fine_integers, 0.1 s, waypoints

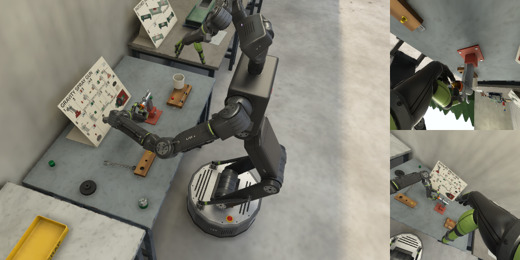R 294 36 1298, 0 0 -100, 100 0 0, 96, tips 15 -12 123, 21 106 124, 4 106 125, -13 107 122, -28 104 102. L 538 60 934, 4 -100 -2, 51 1 86, 8, tips 17 -29 106, 18 -62 108, 7 -44 74, -10 -40 66, -21 -39 60. Base. Camera 0 1000 2042, 16 -62 -77, -95 -31 6
29432,3575,129839,22202,22220,-23,9600,1493,-1202,12307,2112,10563,12425,394,10632,12533,-1255,10667,12163,-2815,10435,10223,53766,5956,93384,15357,4573,-3839,825,1678,-2944,10634,1789,-6154,10775,659,-4383,7370,-966,-4028,6593,-2099,-3880,5959,0,0,0

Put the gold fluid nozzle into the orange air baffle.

29494,3385,129839,22202,22226,2,9600,1492,-1200,12307,2112,10562,12425,393,10631,12533,-1256,10666,12164,-2816,10434,10224,53767,5915,93430,15386,4635,-3920,608,1754,-3046,10503,1867,-5712,10643,656,-4385,7305,-971,-4038,6636,-2074,-3880,5961,-9,23,-3
